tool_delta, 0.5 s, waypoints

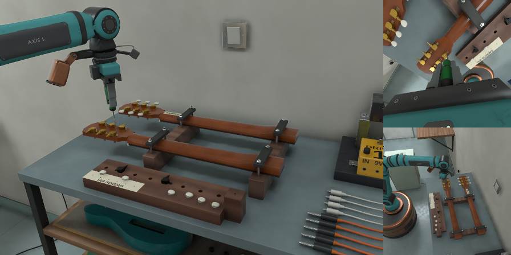R -253 358 972, 0 100 0, 48 0 -88, 20. Base. Camera 555, -2 42 91, 100 4 0

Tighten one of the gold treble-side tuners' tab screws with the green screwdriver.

R501502506500500501481 B500500500
